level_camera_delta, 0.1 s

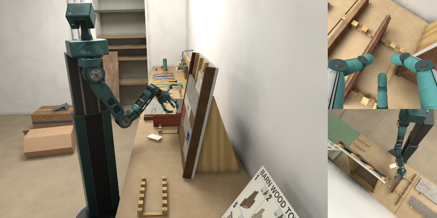R 56 573 1610, 63 76 16, 7 14 -99, 37, tips 0 -27 153, 23 13 153, -23 13 153. Base. Camera 1589, -1 34 94, 100 2 0

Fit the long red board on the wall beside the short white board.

R506529530496500499501i500501500m500500500 B500500500
